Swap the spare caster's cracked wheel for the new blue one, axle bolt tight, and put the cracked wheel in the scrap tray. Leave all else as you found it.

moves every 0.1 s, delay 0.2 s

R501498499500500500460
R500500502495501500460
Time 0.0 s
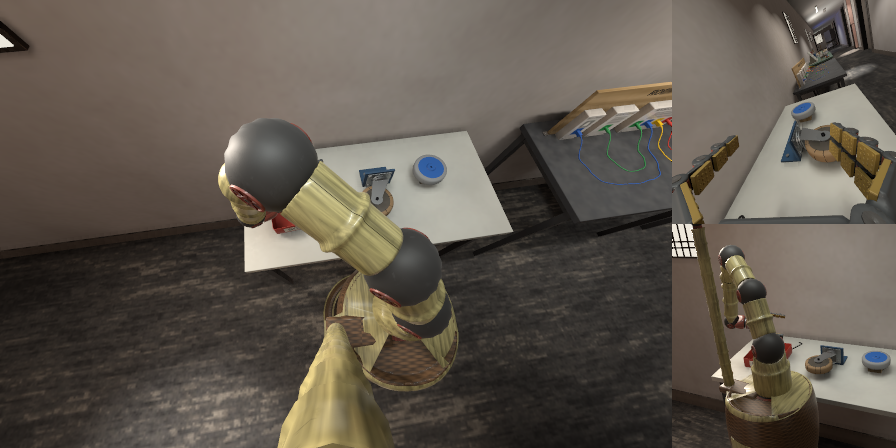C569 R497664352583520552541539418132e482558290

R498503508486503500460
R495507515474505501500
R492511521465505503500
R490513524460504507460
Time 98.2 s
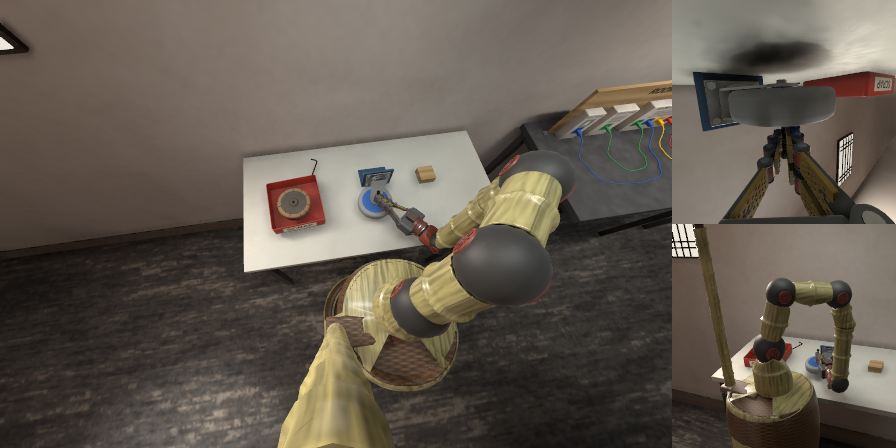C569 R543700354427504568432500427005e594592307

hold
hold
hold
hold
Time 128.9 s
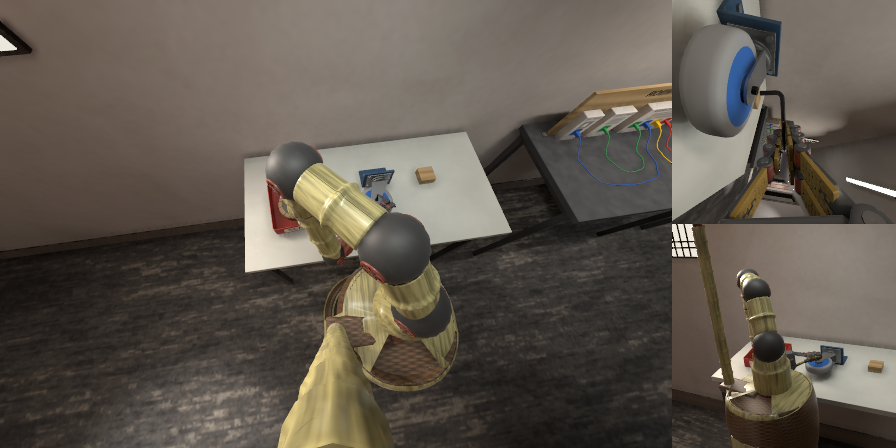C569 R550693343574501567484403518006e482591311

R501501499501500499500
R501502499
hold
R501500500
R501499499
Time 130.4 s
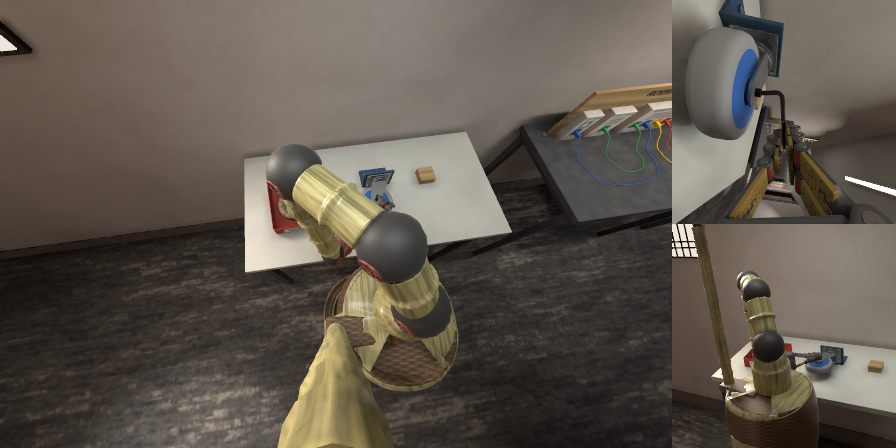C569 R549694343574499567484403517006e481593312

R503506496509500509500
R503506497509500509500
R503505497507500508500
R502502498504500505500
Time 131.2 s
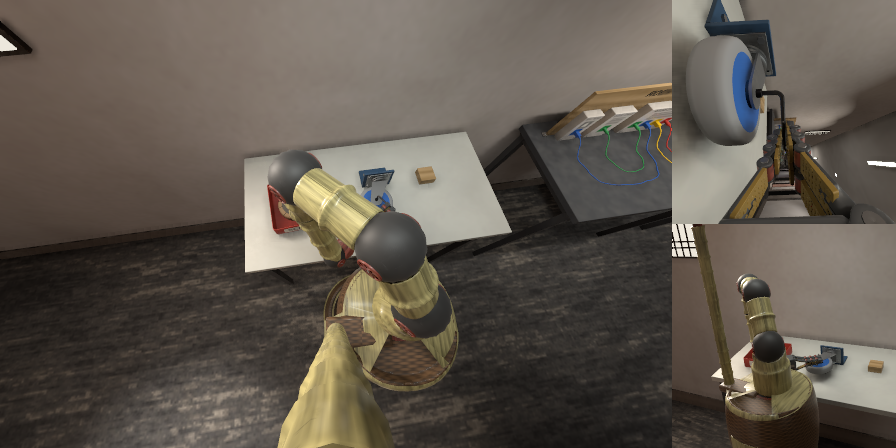C569 R551698341574500567500400500006e481597311

R501498499501500500507
hold
hold
hold
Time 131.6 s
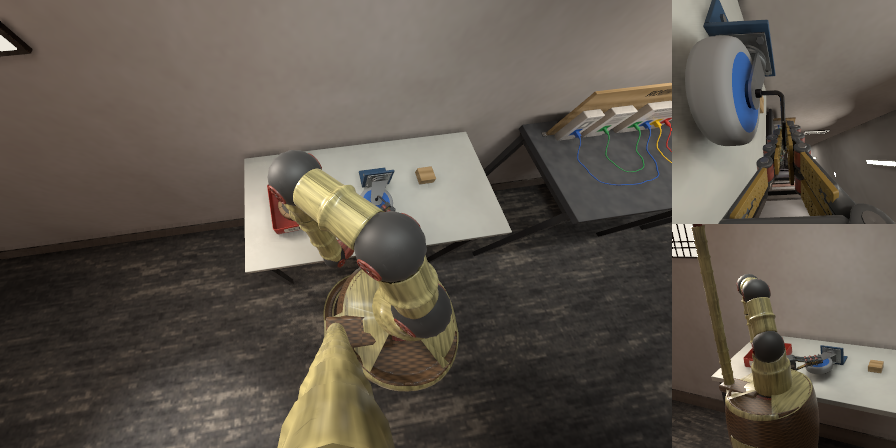C569 R551698341574499567499400500006e481597311

hold
R503499499
R507499498
R510499497
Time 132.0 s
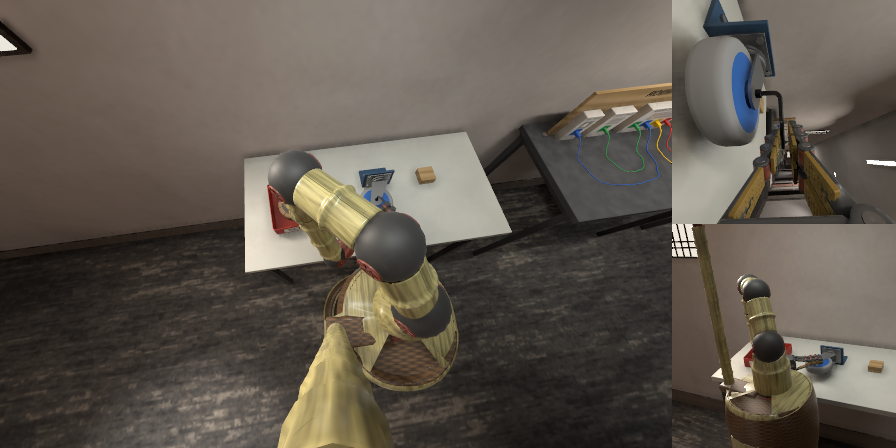C569 R551698341574499567500400499013e481597311

R511499497
R509498497
hold
hold
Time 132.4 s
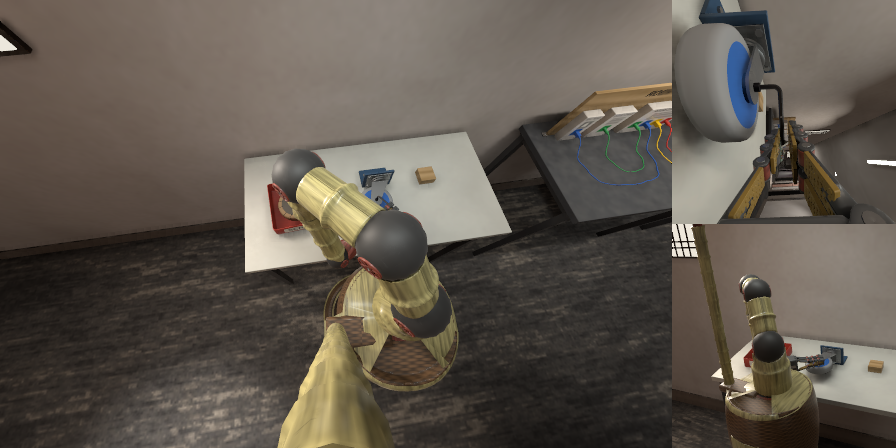C569 R554698341574499567500400499013e482598313

hold
R501499500500500500487
hold
R501499499
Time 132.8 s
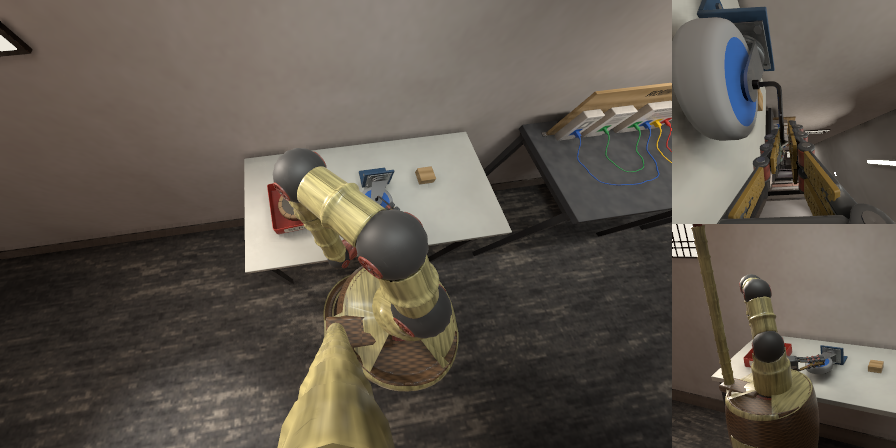C569 R555698341574499567500400499013e483598313

hold
hold
hold
hold
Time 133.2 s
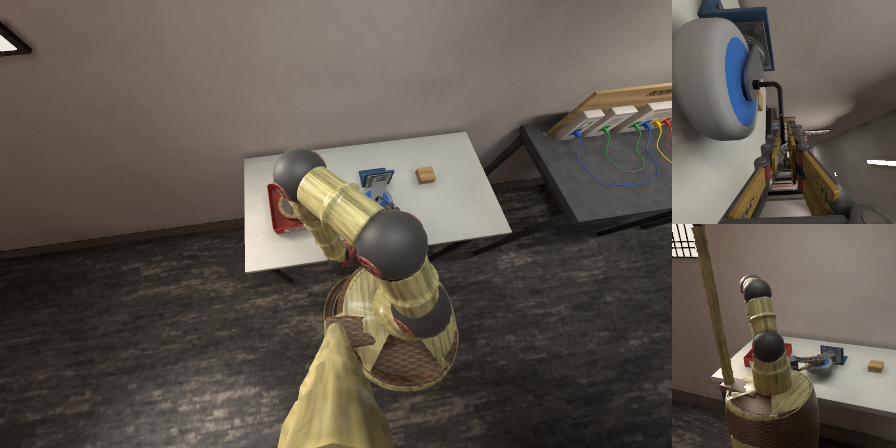C569 R555698341574499567499400500008e483598313

hold
hold
hold
R500499499500501501500
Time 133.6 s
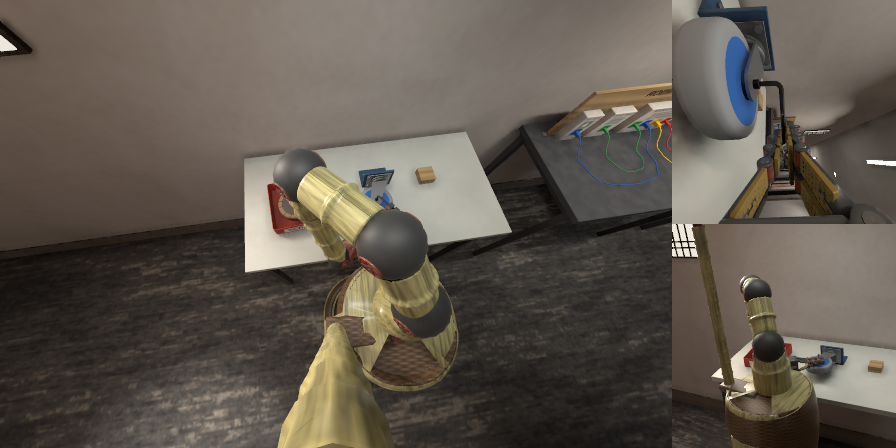C569 R555698341574499567499400500005e483598313

R498499498500504501500
R496498496500507500500
R494498495501510500500
R493499495501511501500
R492499495500512501500
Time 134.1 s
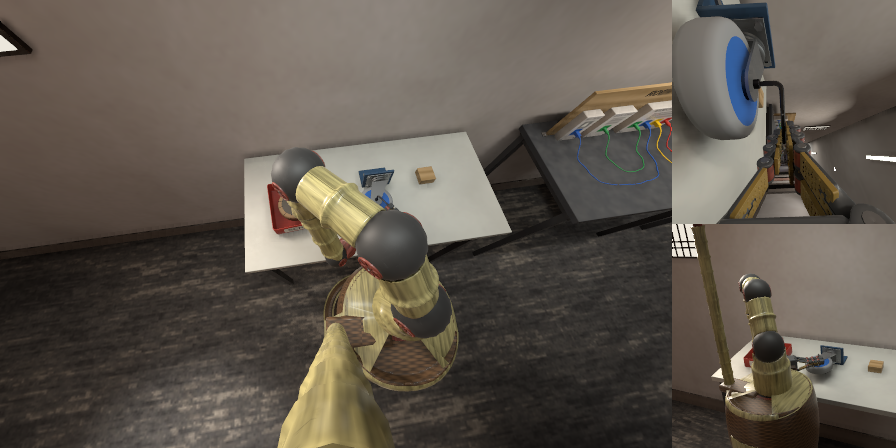C569 R554698340578500563499400500005e482597313

R492499496500511501500
R492498496500511500500
R493498496500510500500
R494498497500508501500
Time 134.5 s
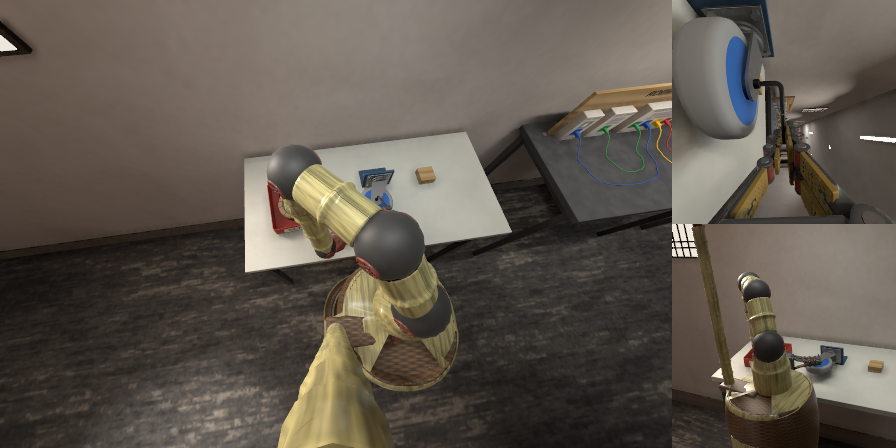C569 R551698338588500548500400500005e481595313

R496499498501505501500
hold
hold
hold
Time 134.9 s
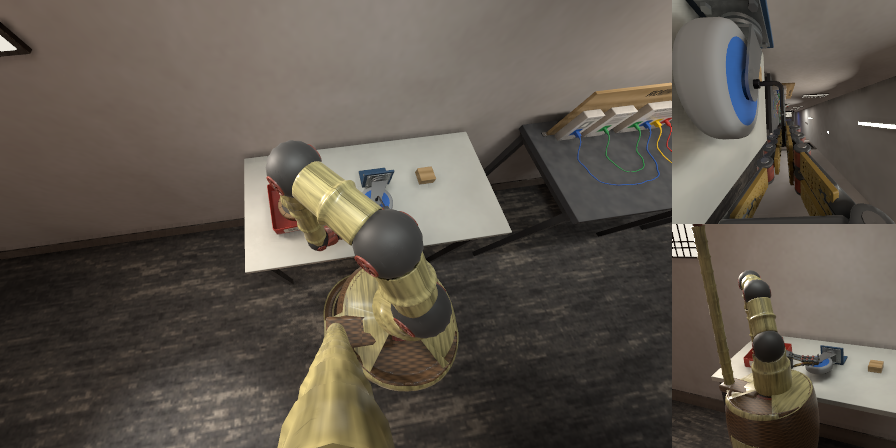C569 R548698337593500537500400500005e480594314

R498498499500502500500
R496498498500504500500
R494498498501507500500
R492498497501509500500
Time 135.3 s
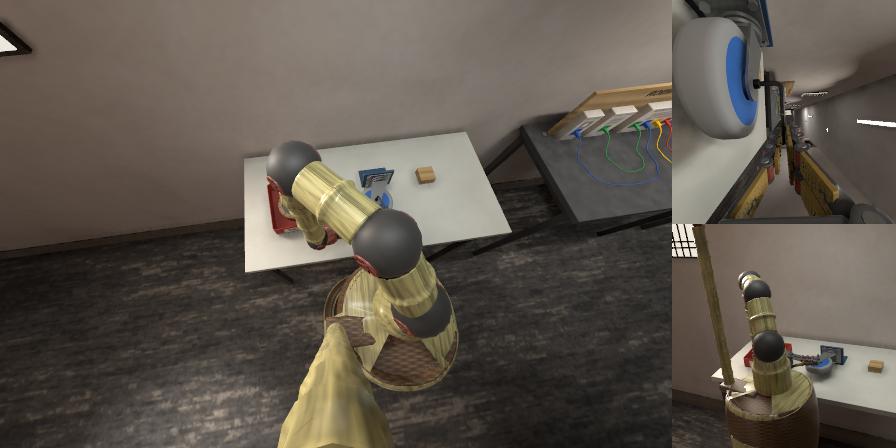C569 R548698337593500536500400500005e480594314

R491498497501510500500
R491498497500510501500
R491499498500509501500
R491499498501509501500
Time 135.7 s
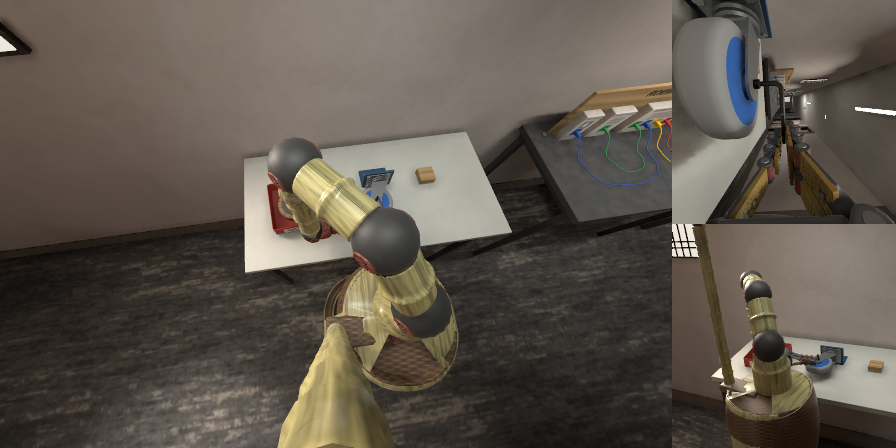C569 R545698336597499524499400500005e481594316

R490499498501509500500
R490498499500510500500
R491498499500508500500
R492498499501506500500
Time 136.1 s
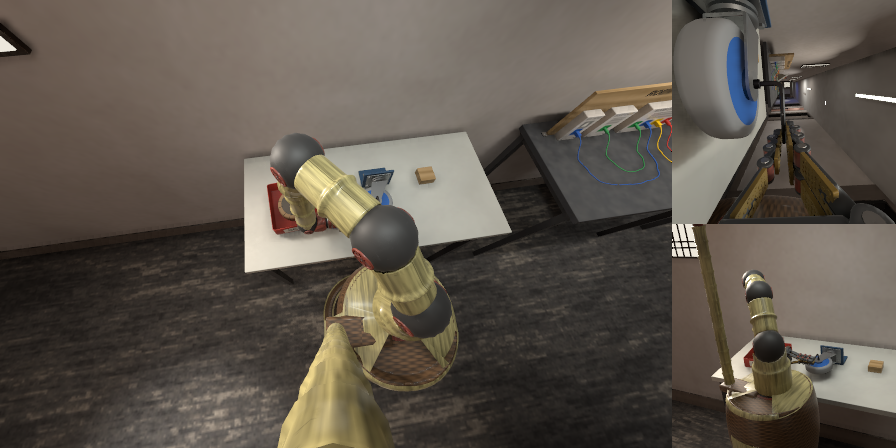C569 R542698336599500511499400500005e481594319

hold
hold
hold
R495498499501502501500
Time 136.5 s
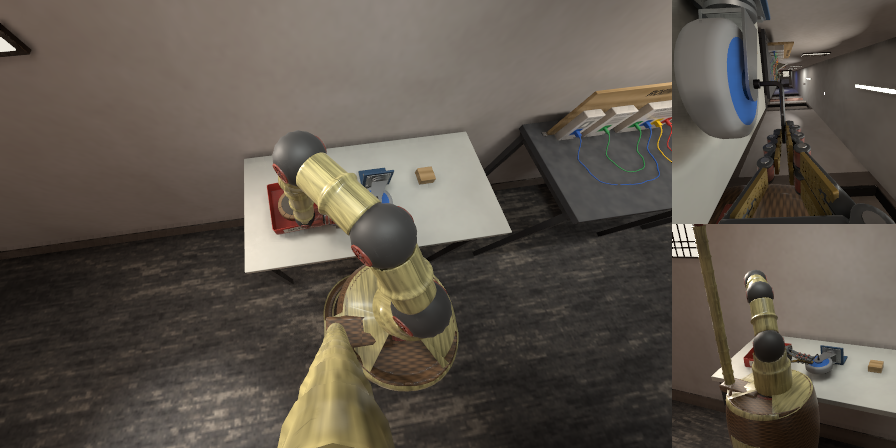C569 R540698336600499504499400500005e482595321

R494498499501503501500
R493498499501504500500
R493499499
R493498499501502500500
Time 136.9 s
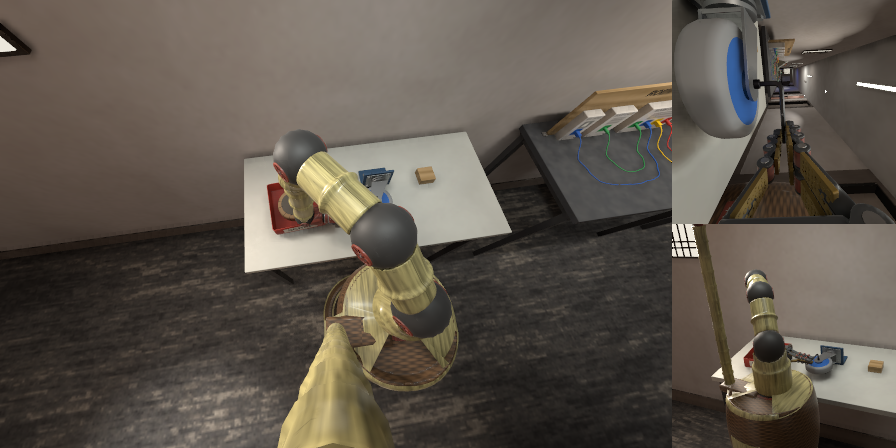C569 R540698336600500501500400500005e482595321

hold
hold
hold
R496498499501499500500
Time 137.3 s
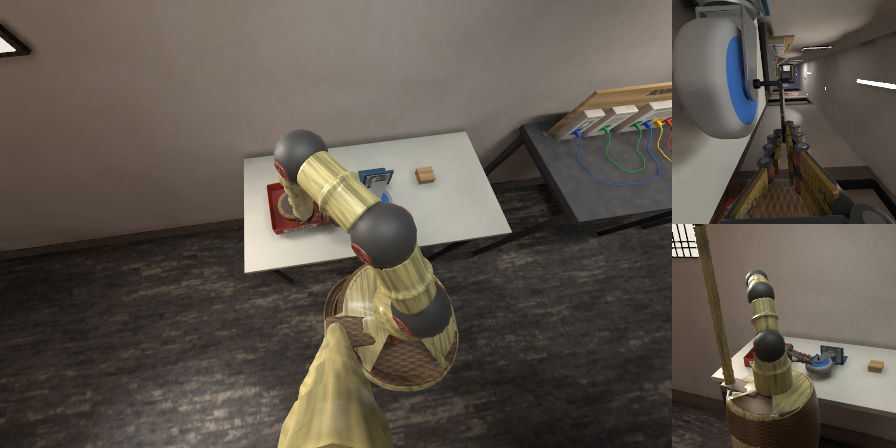C569 R539698336600500499500400500005e482595322

R499498499501497500500
R501498499501497500500
R502498500501497500500
hold
hold
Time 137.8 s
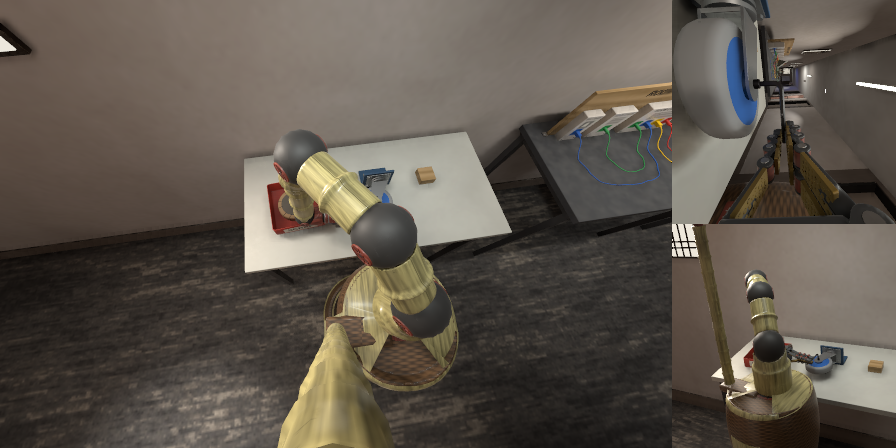C569 R540698336600500502500400500005e483595321

R501499500
hold
hold
R501498500500499500500
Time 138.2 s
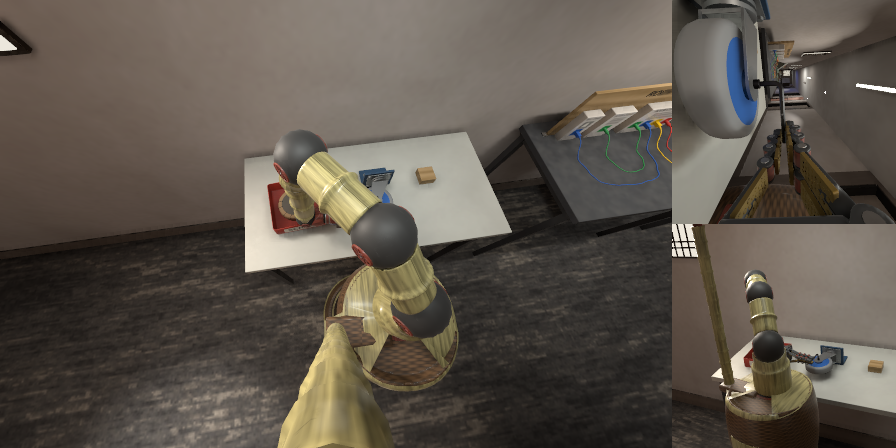C569 R541698336600500503500400500005e483595322

hold
R502497499501498500500
R502497499501498500500
R502495499
R502494499500499500500
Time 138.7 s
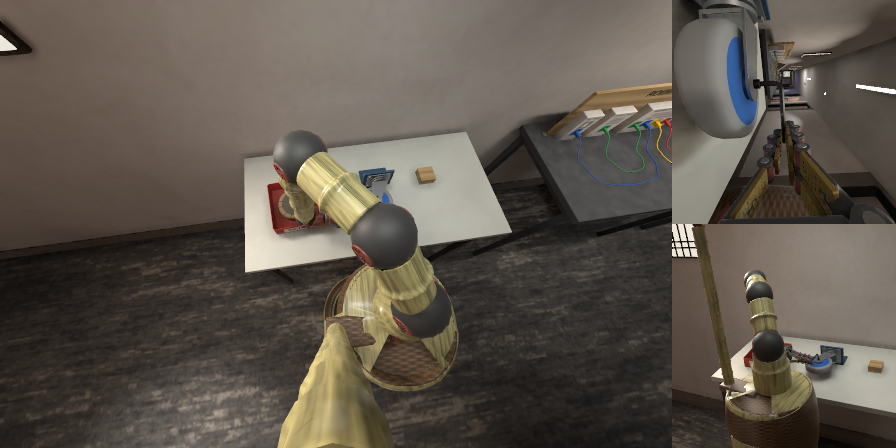C569 R541698336600500504500400500005e483595321

R502494499
hold
hold
hold
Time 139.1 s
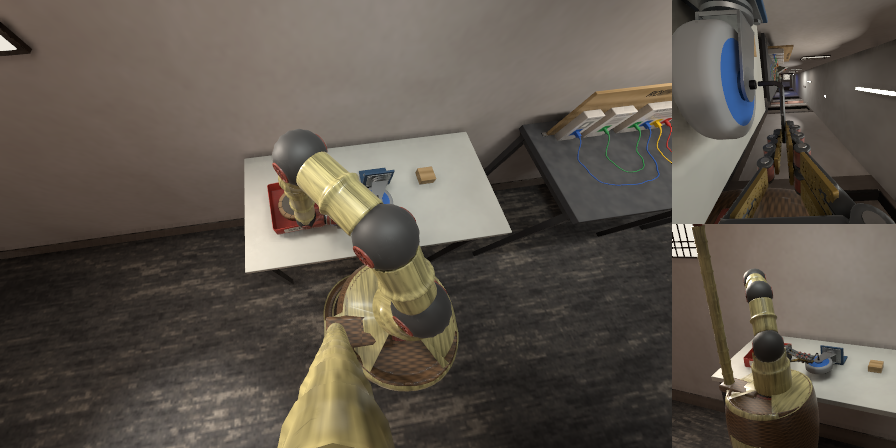C569 R542697336600500506500400500005e483593320

R501488499
R499477501500501502500
R490467509497504508500
R479467519493507515500
R467480531490510524500
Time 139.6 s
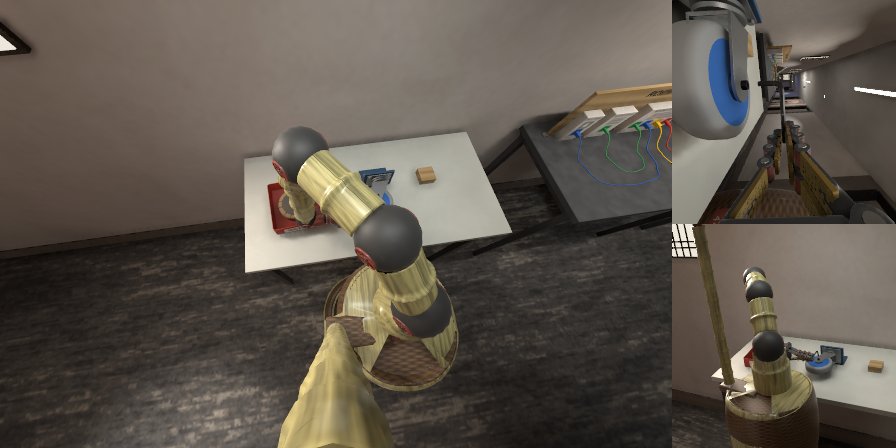C569 R542692336600500506500400500005e485589319

R459497539489512530500
R455508544491513533500
R454510544493512534500
R453511544497511535500
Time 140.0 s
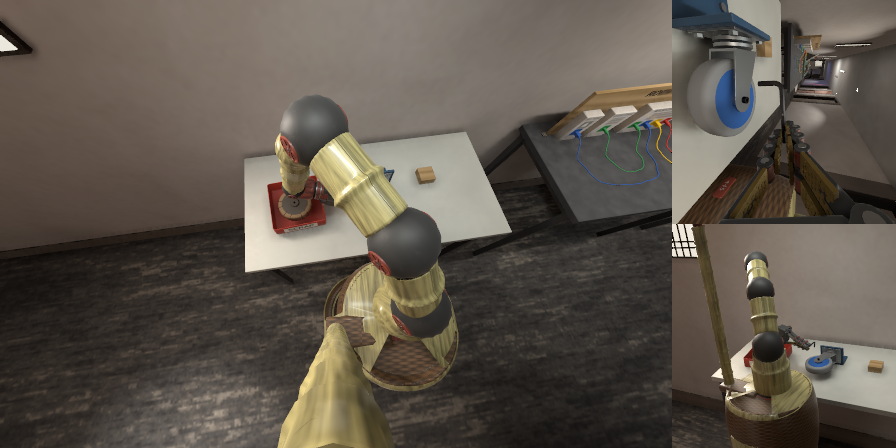C569 R529685348595530492530405510005e493571317

R452510544500511536500
R451510545504511536500
R450511546508510535500
R449511547512510534500
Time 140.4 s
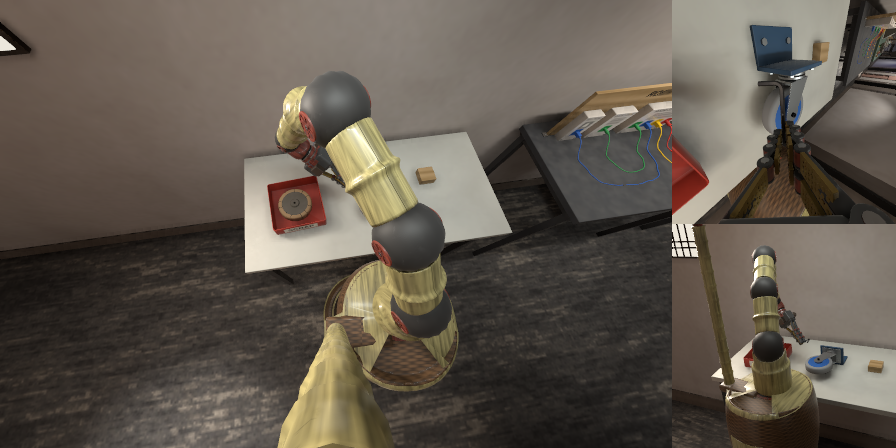C569 R510690365569568475571430508005e502566321

R449512547515511532500
R452516545517511528500
R457523540517510524500
R468533530515508517500
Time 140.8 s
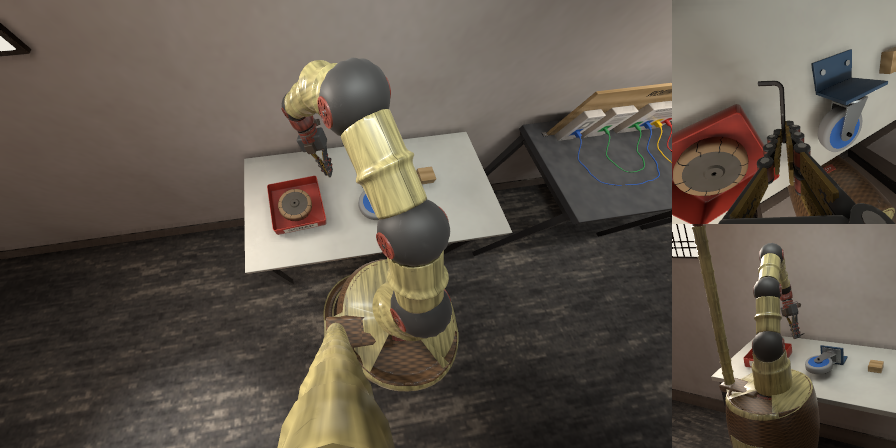C569 R489694384528594479595469489005e509564325

R478540520512505511500
R489545509507503506500
R496543502
R500534498
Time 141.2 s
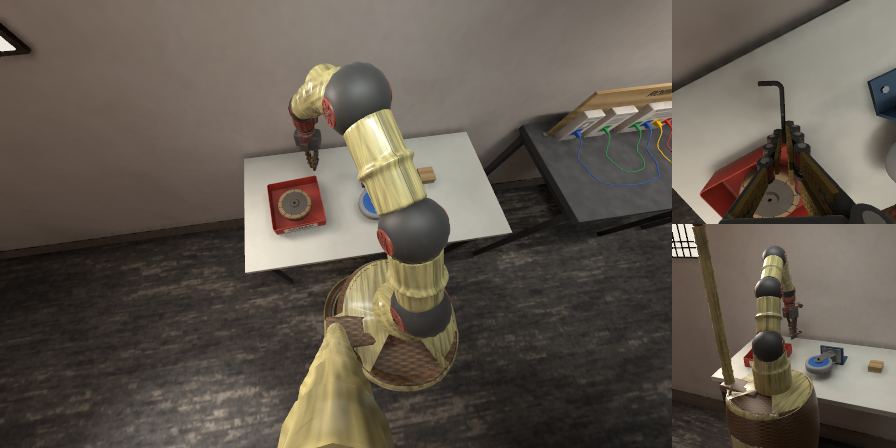C569 R475706398503600497597496475005e509569328

R501524497501501501500
R501511498
hold
hold
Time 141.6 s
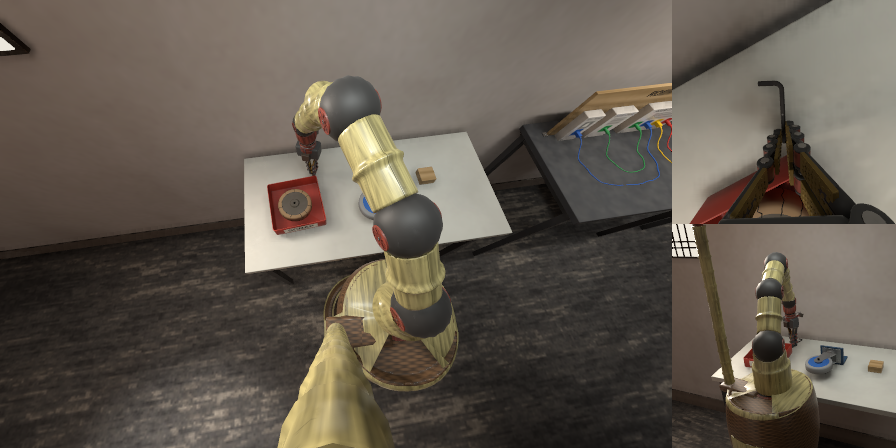C569 R474720399500600500597500474005e507577332

hold
hold
R501500499
R501502499
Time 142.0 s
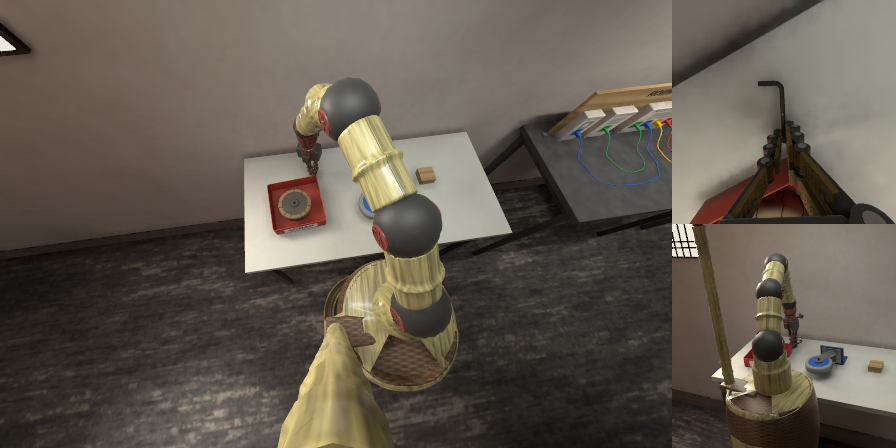C569 R474722399500600500596500473005e507577332

R501504499
R501504499
R501504499
R501504498
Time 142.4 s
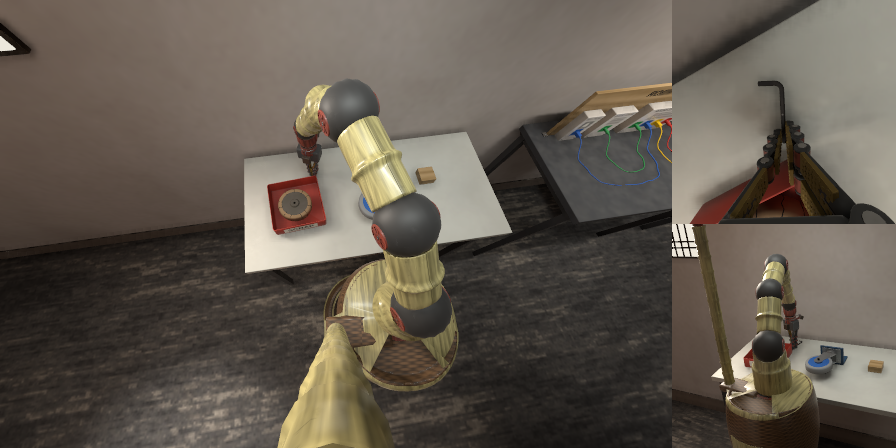C569 R474724399500600500596500473005e507578333

R501498499
hold
R501498499
hold
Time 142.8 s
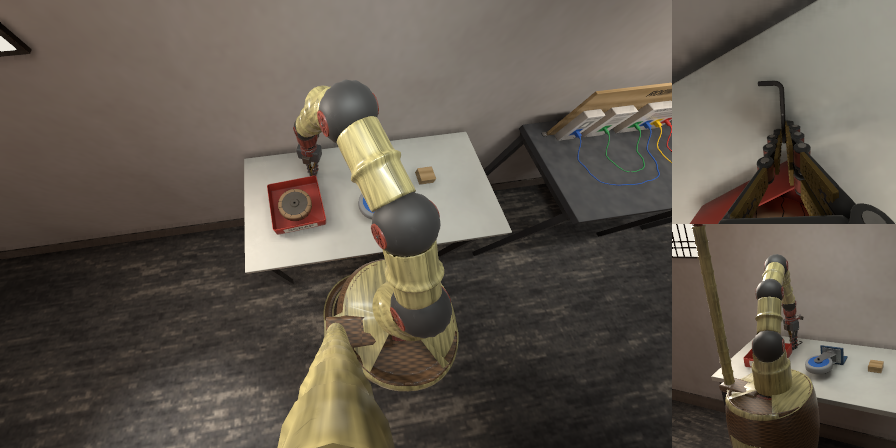C569 R474724400500600500596500473005e506579334

hold
hold
R501498498500500500526
hold
hold
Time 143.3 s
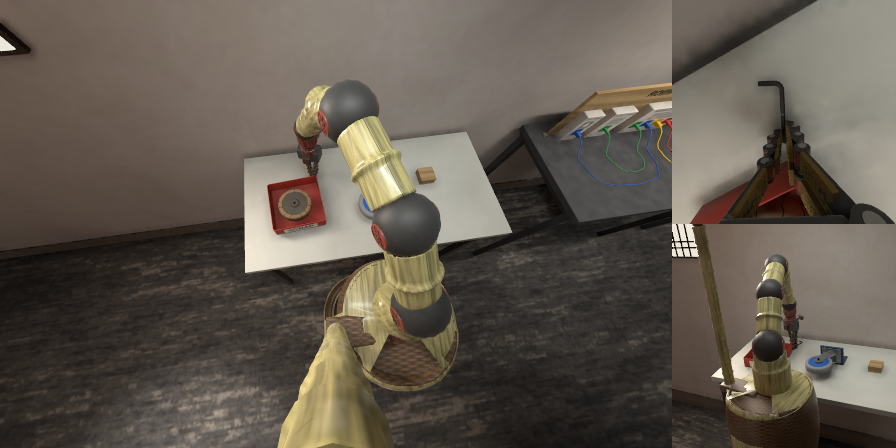C569 R474724399500600500596500473005e507579333

hold
hold
hold
hold
hold
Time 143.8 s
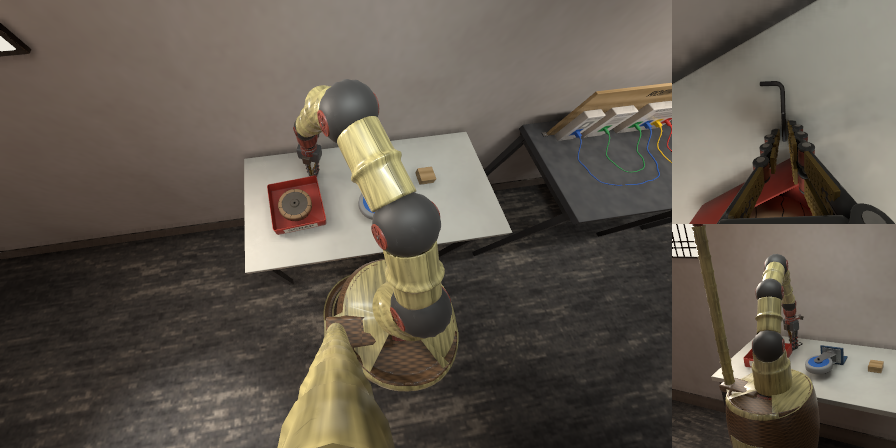C569 R474724399500600500596500473017e507578333

hold
hold
hold
hold
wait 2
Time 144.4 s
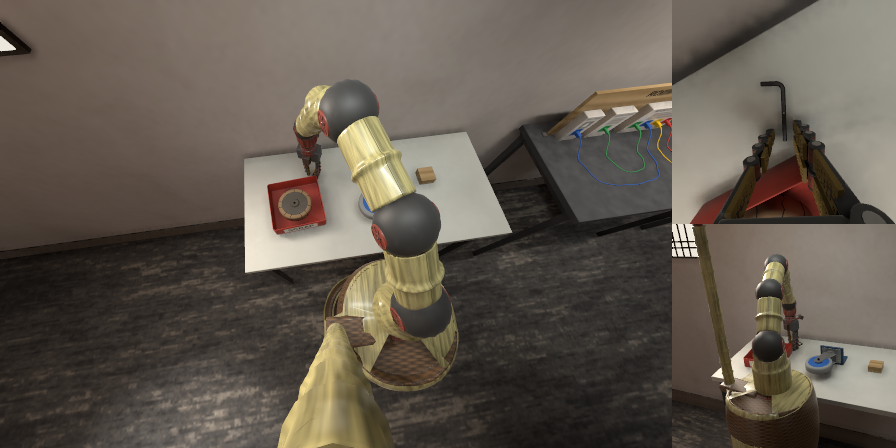C569 R473723399500600500596500473031e507578333

R502497499
R502488499
R501475499
R501459499502500501500
R502449496504500502500
R503441495509500505500
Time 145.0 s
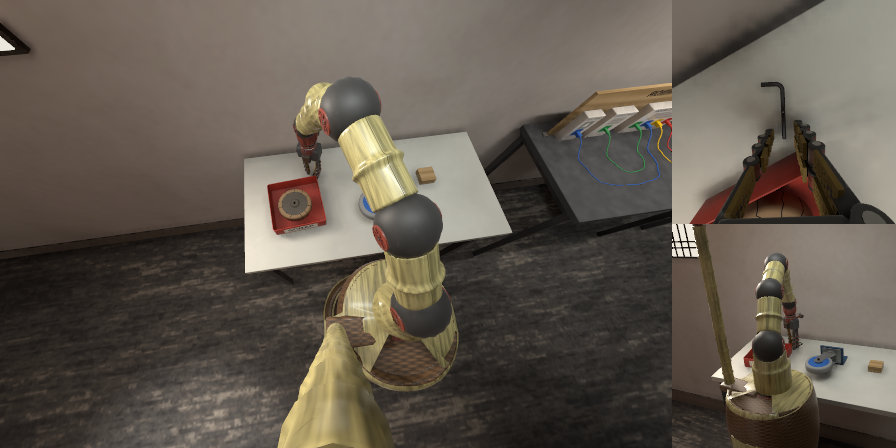C569 R474720399500600500596500473032e508576331

R504438493514499507500
R505434491520500510500
R505436489522500510500
R505448490518500509500
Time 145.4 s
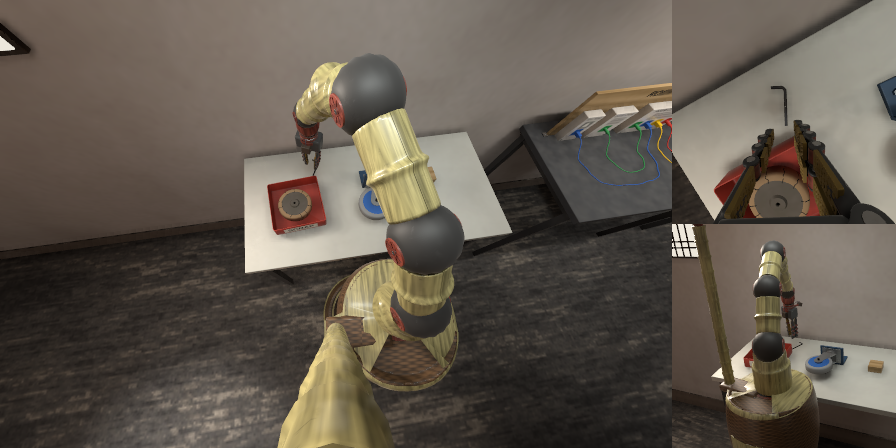C569 R475698398494599512596509474032e514558319

R503465494512500506500
R501484499
R500495501502500500500
hold
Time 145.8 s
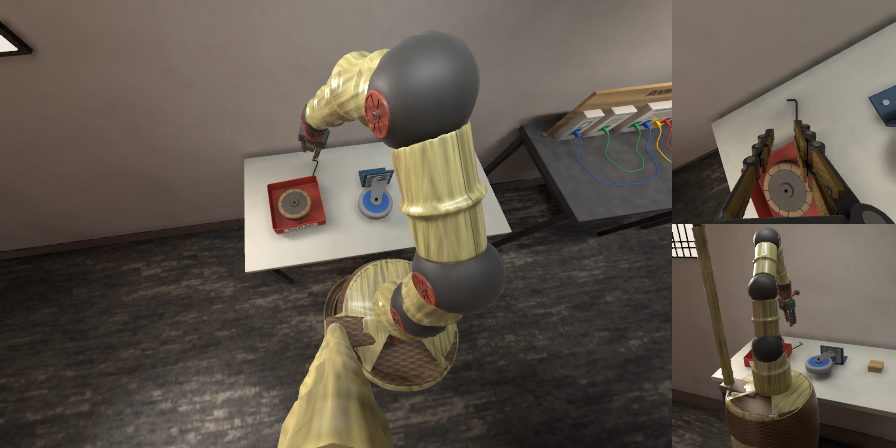C569 R476677395482591537594527479032e523543301

R501498498500500500500
hold
R502497498
hold
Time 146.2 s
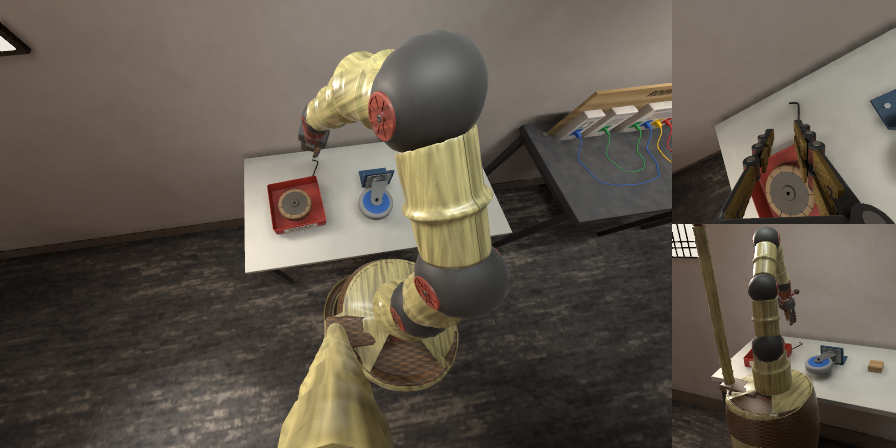C569 R476677395482591538594527479032e524542299

hold
hold
hold
hold
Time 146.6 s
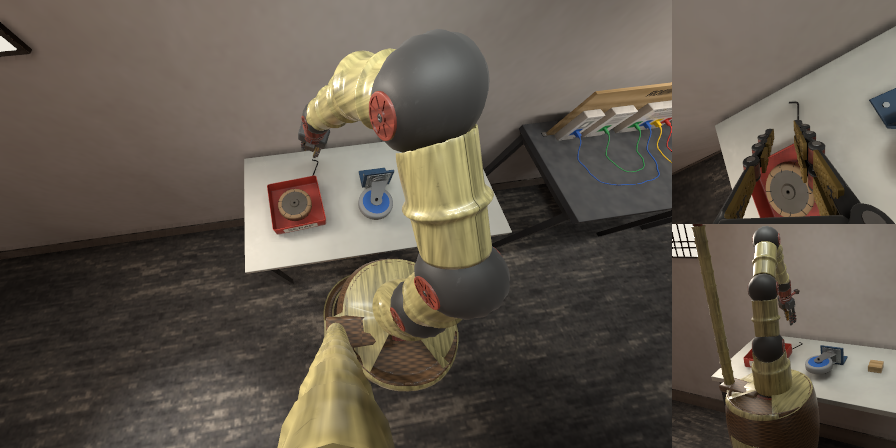C569 R476676395482591538594528479032e523542299

hold
hold
hold
hold
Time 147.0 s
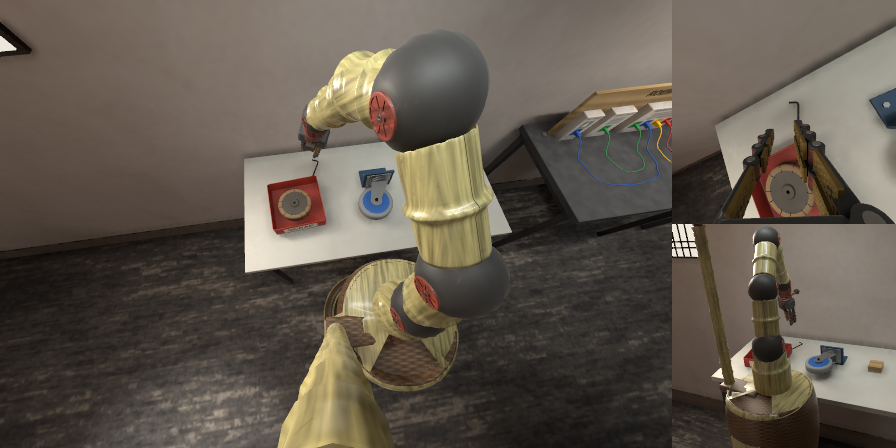C569 R476676395482591538594528479032e524542299

hold
hold
hold
hold
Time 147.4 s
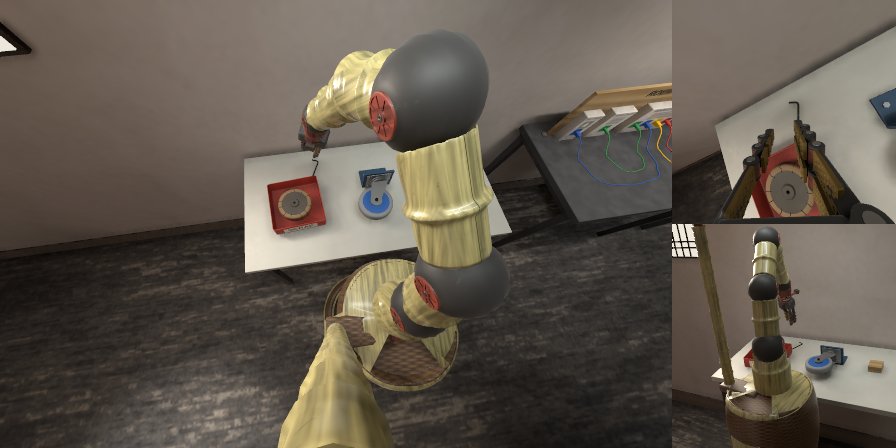C569 R476676395482591538594527479032e524542299

done
